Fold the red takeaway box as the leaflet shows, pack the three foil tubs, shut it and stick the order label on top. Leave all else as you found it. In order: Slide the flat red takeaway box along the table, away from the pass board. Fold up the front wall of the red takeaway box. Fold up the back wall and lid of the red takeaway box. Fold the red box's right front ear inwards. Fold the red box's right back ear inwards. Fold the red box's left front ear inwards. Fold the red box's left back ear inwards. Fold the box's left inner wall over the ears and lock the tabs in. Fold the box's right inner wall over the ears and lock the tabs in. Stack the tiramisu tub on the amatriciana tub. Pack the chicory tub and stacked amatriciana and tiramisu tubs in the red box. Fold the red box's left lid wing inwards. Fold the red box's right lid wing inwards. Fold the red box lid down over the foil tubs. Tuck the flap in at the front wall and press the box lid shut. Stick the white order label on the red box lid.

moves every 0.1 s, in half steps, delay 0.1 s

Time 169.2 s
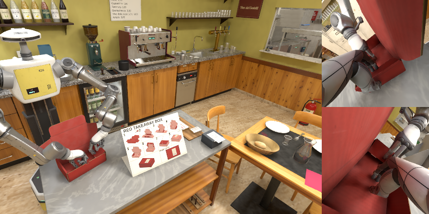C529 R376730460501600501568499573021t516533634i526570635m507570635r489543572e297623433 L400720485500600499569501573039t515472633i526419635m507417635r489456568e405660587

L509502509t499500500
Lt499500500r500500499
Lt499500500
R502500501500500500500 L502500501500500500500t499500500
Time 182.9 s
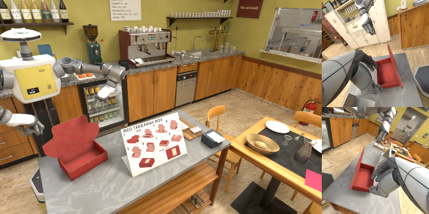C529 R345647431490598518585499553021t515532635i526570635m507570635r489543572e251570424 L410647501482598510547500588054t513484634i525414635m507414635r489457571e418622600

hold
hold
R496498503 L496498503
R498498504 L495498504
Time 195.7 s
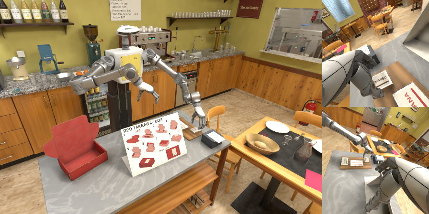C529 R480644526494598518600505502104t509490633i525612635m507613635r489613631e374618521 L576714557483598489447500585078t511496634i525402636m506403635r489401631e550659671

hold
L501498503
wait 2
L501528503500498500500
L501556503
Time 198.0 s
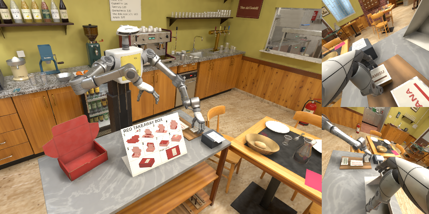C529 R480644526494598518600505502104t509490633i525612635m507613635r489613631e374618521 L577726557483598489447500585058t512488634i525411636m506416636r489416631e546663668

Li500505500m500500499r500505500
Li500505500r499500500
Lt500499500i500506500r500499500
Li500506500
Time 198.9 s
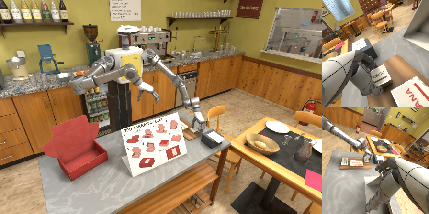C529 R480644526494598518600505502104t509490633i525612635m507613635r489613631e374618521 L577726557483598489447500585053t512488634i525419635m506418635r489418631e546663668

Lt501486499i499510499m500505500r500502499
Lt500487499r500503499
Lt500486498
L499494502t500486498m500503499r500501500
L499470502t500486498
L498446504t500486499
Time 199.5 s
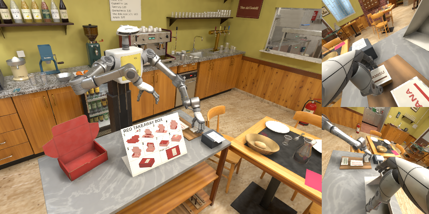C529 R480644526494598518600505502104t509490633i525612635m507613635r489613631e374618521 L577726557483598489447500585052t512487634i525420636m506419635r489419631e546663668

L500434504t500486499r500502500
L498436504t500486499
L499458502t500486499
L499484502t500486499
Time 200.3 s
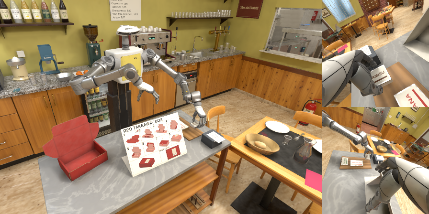C529 R480644526494598518600505502104t509490633i525612635m507613635r489613631e374618521 L577713557483598489447500585052t512487634i525420636m506419635r489419631e550659671

L479498514500528500500t500486498e512480506
L474498516500536500500t500486499
L474498516500538500500t500486499
L476498517500538500500t500486499
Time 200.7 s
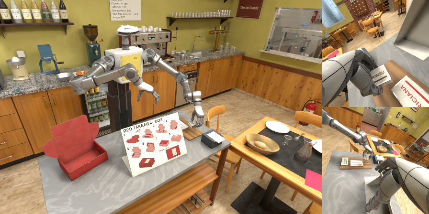C529 R480644526494598518600505502104t509490633i525612635m507613635r489613631e374618521 L573713560481598493465500594052t512487634i525420636m506419635r489419631e552656673

L474498516500538500500t500486499
L474498516500538500500t500486499
L474498516499538502500t500486499
L474498516499538502500t500486499
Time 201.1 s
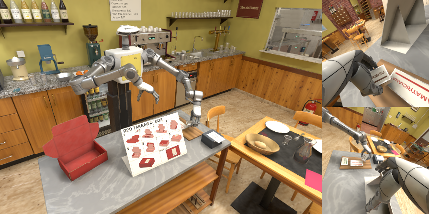C529 R480644526494598518600505502104t509490633i525612635m507613635r489613631e374618521 L568713563480598498493500600052t512487634i525420636m506419635r489419631e554653673

L474498516500538500500t500486498
L474498516502538501500t499486498
L474498516502538501500t499486498
L474498516500538500500t499486499
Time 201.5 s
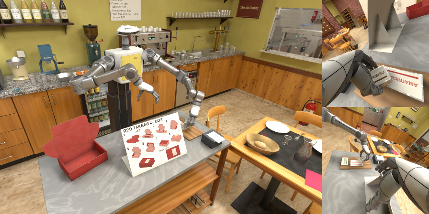C529 R480644526494598518600505502104t509490633i525612635m507613635r489613631e374618521 L563713566480598504521500598052t512487634i525420636m506419635r489419631e554651672

L472498515500538500500t499486499
L472498515502538501500t499486499
L474498516502538501500t499486499
L474498516500536500500t499486499
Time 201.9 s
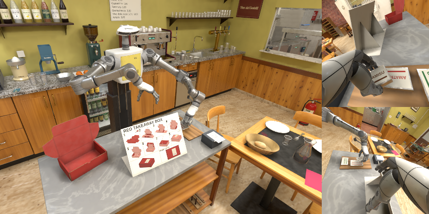C529 R480644526494598518600505502104t509490633i525612635m507613635r489613631e374618521 L557714569482598510548500588052t512487634i525420636m506419635r489419631e553650668

L472498515500536500500t499486499
L474498516502538501500t499486498
L474500516502538501500t499486498
L474508516500534500500t499486498
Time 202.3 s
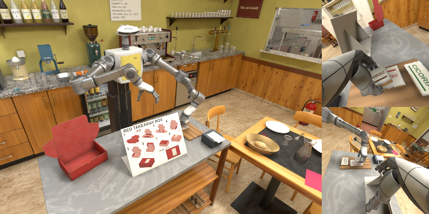C529 R480644526494598517600505502104t509490633i525612635m507613635r489613631e374618521 L552714572485598514570500571052t512487634i525420636m506419635r489419631e551650663

L478516513500530500500t499486499
L486526511500518500500t499486499e484502469
L495530506500506500500t499486499
L498522504t499486499
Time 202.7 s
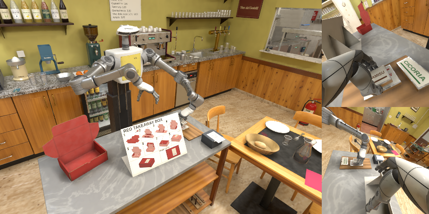C529 R480644526494598518600505502104t509490633i525612635m507613635r489613631e374618521 L548718574488598517582500558052t512487634i525420636m506419635r489419631e549650658

Lt499486498
Lt499486499
Lt499486499
L500498504t499486499
Lt499486498
Lt499493500i500504500m500502500r500501500
Lt500501500i500501500m500501500r500501500
Li500499500m500499500r500499500
hold
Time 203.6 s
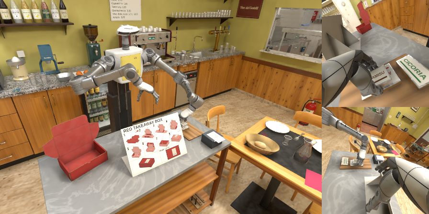C529 R480644526494598518600505502104t509490633i525612635m507613635r489613631e374618521 L548720574488598517582500558054t512489634i525419636m506419635r489419631e548651657

Lt500499500i500499500m500498500r500498500
Lt500501500i500499500r500498500
Lt499504500i500495500m500495500r500495500
Lt499507500i500487499m500490500r500489500
Lt499508500i500486500m500487500r500487500
L498498504t499508500i500487500m500487500r500487500
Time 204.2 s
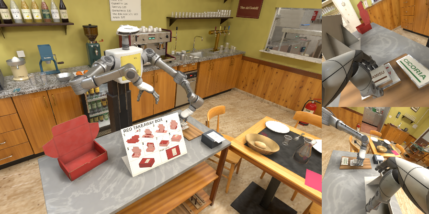C529 R480644526494598518600505502104t509490633i525612635m507613635r489613631e374618521 L548721574488598517582500558069t511495634i525409635m506410635r489409631e548651657

Lt499507500i500491500m500490500r500490500
Lt499504500m500494500
Lt500501500
Lt500498500
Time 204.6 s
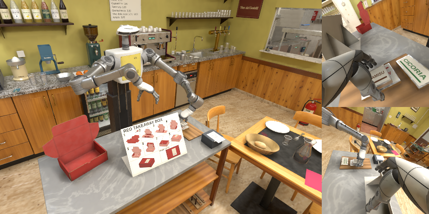C529 R480644526494598518600505502104t509490633i525612635m507613635r489613631e374618521 L548721574488598517582500558087t510501634i525398636m506398635r489397632e548651657

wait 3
L498508504
L498520504
L498526504
L499522502
L499512502
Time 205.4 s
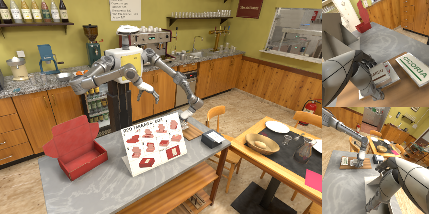C529 R480644526494598518600505502104t509490633i525612635m507613635r489613631e374618521 L548724574488598517581500558087t510501634i525398636m506398635r489397632e546652656

L500502504
hold
hold
Lt500499500i500501500m500502500r500501500
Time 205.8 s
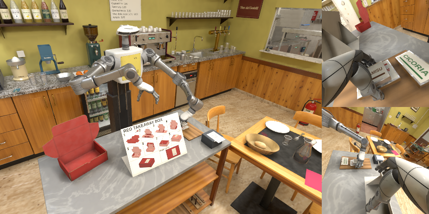C529 R480644526494598518600505502104t509490633i525612635m507613635r489613631e374618521 L548726574488598517582500558087t510501634i525398636m506398635r489397632e545653655

Lt501496500i500505500m500505500r500504500
hold
Lt501496500i500505500m500505500r500505500
Lt501496500i500505500m500505500r500505500
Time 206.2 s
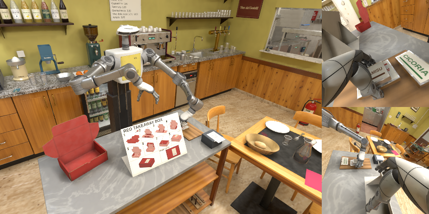C529 R480644526494598518600505502104t509490633i525612635m507613635r489613631e374618521 L548726574488598517582500558079t511497634i525402635m506402635r489401631e545653655

Lt501496500i500505500m500505500r500505500
Lt501496500i500505500m500505500r500505500
Lt500497500i500501500m500501500r500505500
Lt500490500i499504500m500502500
Lt501483500i499507500m500503500r500501500
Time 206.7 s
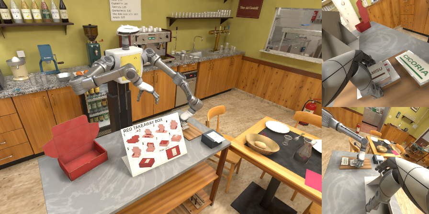C529 R480644526494598518600505502104t509490633i525612635m507613635r489613631e374618521 L548726574488598517582500558072t511495634i525407635m506407635r489407631e545653655

Lt501481499i499508500m500504499r500502500
Lt501481499i500510500m500506499
Lt501482499i500511500m500507499
Lt500483499
Lt500483499
Rt501505501i500496501m500498500r500498500 L498492504t500482499r500503500
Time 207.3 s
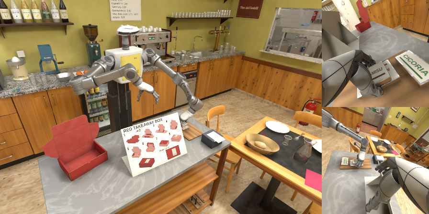C529 R480644526494598518600505502104t509490633i525612635m507613635r489613631e374618521 L548726574488598517582500558068t512491634i525408636m506407635r489407632e545653655

Rt501508501i500492501m500494500r500495500 L499464502t500482499
Rt502511501i500489501m500491501r500492500 L501432503t500482498
Rt501505500i500490500m500489500r500490500 L501412507t500482498
R502500510500502500500t501504500i500497500m500495500r500495500 L500408513500496500500t500482498e531462523
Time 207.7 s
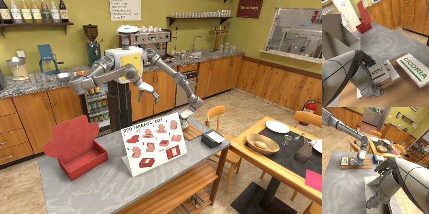C529 R480644526494598518600505502091t510498634i525604636m507608635r489608631e374618521 L548720574488598517582500558068t512492634i525408636m506408635r489407632e548651658

R520518535500512500500t501504500i500497500m500496500r500495500 L504404522500490500500t500482499e536460539
R542538562499522497500t500503500i500499500m500499500r500496500 L510400534501486503500t500482499e538460549
R552548578499526497500t500510501i500495500m500497500 L514400543501482503500t500482499e537462559
R553548581499526497500t500501500i500500499 L516400544499480502500t500482499e533460562
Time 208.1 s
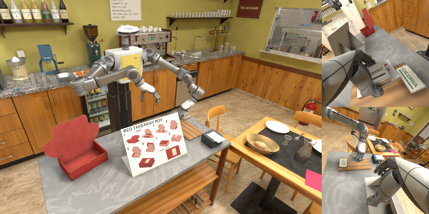C529 R485649532496598518600505493080t511503634i525598636m507601635r489600631e376621521 L549700578488598516578499563068t512492634i525408636m506408635r489407632e556643668

R552548578499526497500t500506500i500498500m500498500 L515402546499480502500t500482499
R550550577499528497500t499496499i500501500 L513400545500480500500t500482499
R550550577501528498500i500501500m500499500 L513402545502480501500t500482499i499509499
R550550577501526498500 L514400543501480503500t499482499
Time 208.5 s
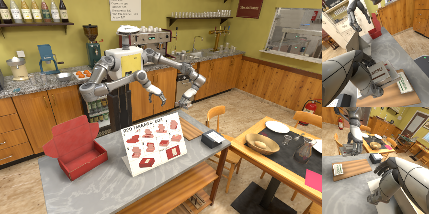C529 R497659548501598518596504474073t512508634i525596636m507598635r489599631e388632522 L553679587486598514568500574068t512492634i525408636m506408635r489407632e563634683

R550550577499526497500t500499500 L514402543499480502500t499482499
R550548577499528497500 L513402545500482500500t499482499e512448547
R549548576499528497500 L511402544502482501500t499482499e509442543
R549550575499526497500 L511406539502482501500t499482499
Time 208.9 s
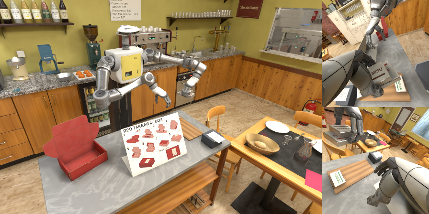C529 R509670564506598518589503455077t511504634i525598635m507598635r489598631e406645527 L556659596483598511556500583068t512492634i525408635m506408635r489408632e567624695

R549550575499526497500 L505440525500488500500t499482499
R549550575499526497500 Lt499482499i500509500
R549550575499528497500 Lt499482499
R549550575501528498500 Lt499482499
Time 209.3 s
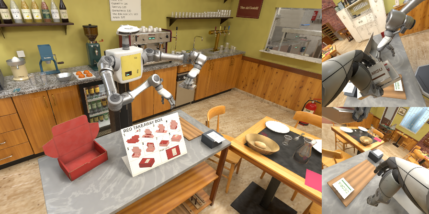C529 R520681580511598516578501438077t511505634i525598635m507598635r489598631e424657539 L558646602483598510549500587068t512492634i525408635m506408635r489408632e568617702

R549550575501526498500e572538575 Lt499482499
R546552573499526497500e563532575 Lt499482499
R538564562499522497500e545534570 L495494502500500500500t499482499
R527578548499516497500e525536560 Lt499482499
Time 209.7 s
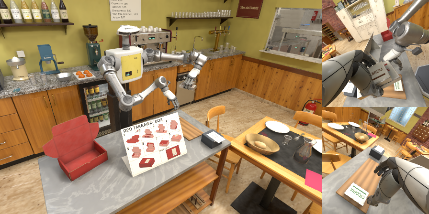C529 R532693595515598513564501423077t511505634i525598635m507598635r489598631e440666555 L558647602482598510549500587068t512492634i525408635m506408635r489408632e568617701

R514592525499510497500e502536539 Lt499482499
R503592508e486532522 Lt498482499
R498560499501500498500 Lt498482499
Lt498482499
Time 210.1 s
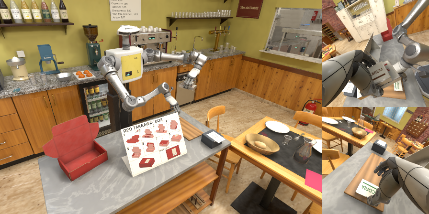C529 R537711602517598511557500418077t511505634i525598635m507598635r489598631e442673565 L558646602482598510549500587068t512492634i525408635m506408635r489408632e568617701

Lt498482499
Lt498482499
Lt498482499
Lt498482499
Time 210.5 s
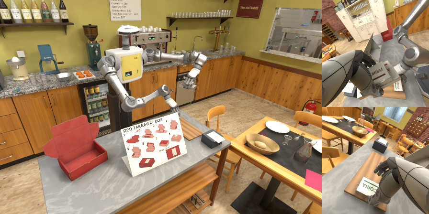C529 R537714602517598512558500418077t511505634i525598635m507598635r489598631e441675565 L558646602482598510549500587068t512492634i525408635m506408635r489408632e568617701

R496498498 L495496497t498482499
R497498496 Lt498482498
L494496499t498482498
Lt498482498
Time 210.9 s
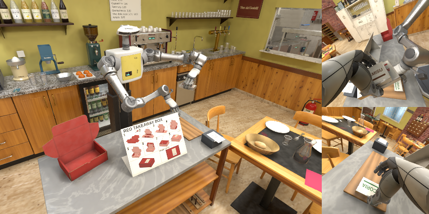C529 R537714601517598512558500418077t511505634i525598635m507598635r489598631e441674565 L557646601482598510549500587068t512492634i525408635m506408635r489408632e568617701

Lt498482499
Lt498482499
R496514500 Lt498482499
R492542498 Lt498482499
R492558498 Lt498482499
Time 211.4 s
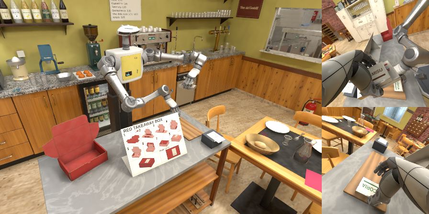C529 R537715601517598512558500418077t511505634i525598635m507598635r489598631e441675565 L557646602482598510549500587068t512492634i525408635m506408635r489408632e568617701

R494554499 Lt498482499
R497534501e495506504 Lt497482499
R497514501 Lt497482499
Lt497482499
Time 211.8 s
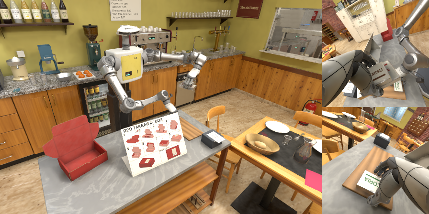C529 R536726601517598512558500418077t511505634i525598635m507598635r489598631e438679567 L557646601482598510549500587068t512492634i525408635m506408635r489408632e568617701

Lt497482498
Lt497482498
Rt501504500i500496500m500496500r500497500 Lt497482498
Rt501506500i500494500m500495500r500495500 Lt497482499
Rm500495500r500495500 Lt497482499
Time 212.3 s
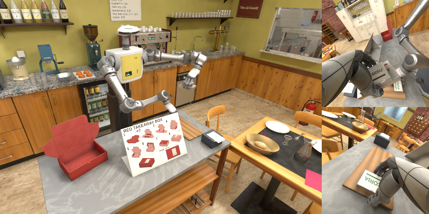C529 R536726601517598512558500418073t511507634i525596635m507596635r489597631e438678567 L557646601482598510549500587068t512492634i525408635m506408635r489408632e568617701

Rt501505500i500495500m500495500r500495500 Lt497482499
Rt501505500i500495500m500495500r500495500 Lt497482499
Rt501505500i500495500m500495500r500495500 Lt497482499
Rt501504500i500495500m500495500r500495500 Lt497482498
